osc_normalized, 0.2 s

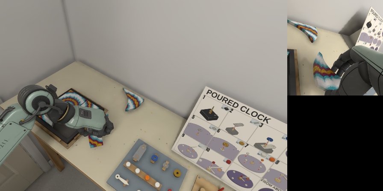R 555 -168 77, 1 -2 -100, 57 -82 2, 47, tips 20 23 148, 31 90 150, 9 88 149, -14 51 67. Base. Camera 275 -402 666, 67 16 -73, 35 -93 12

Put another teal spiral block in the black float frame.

[-0.015, 0.259, -0.028, 0.000, -0.001, 0.297, 0.45, 0.000, 0.000, 0.000, 0.000, 0.000, 0.000, 0.000, 0.000, 0.000, 0.000, 0.000, 0.000, 0.000, 0.000, 0.000]
